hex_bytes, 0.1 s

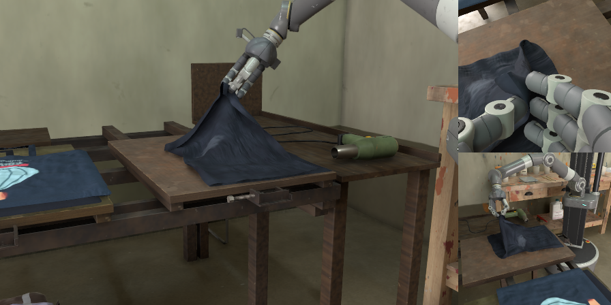R 15 113 1414, -62 77 -15, -6 15 99, 0, tips 0 -20 175, 30 0 176, 0 4 178, -30 0 176. Camera 302, 0 22 98, 100 0 0

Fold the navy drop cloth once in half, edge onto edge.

79986E83D83886481FFFF8008117F78007F18008007F47FF8007F1800
